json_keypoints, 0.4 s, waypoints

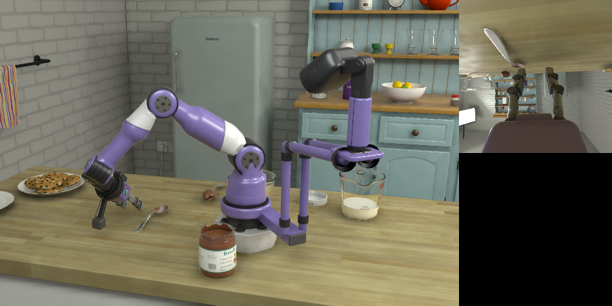R 226 -218 964, -49 -56 -67, 75 -66 0, 36. Camera 473 1011 1456, -38 -88 -28, -92 39 0
{"arm": {"points": [285.3, -151.0, 1043.7, 205.3, -199.8, 963.7, 247.3, -236.6, 963.6]}}

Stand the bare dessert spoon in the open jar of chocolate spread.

{"arm": {"points": [280.1, -105.5, 1045.7, 197.9, -150.5, 965.6, 238.2, -189.1, 965.4]}}
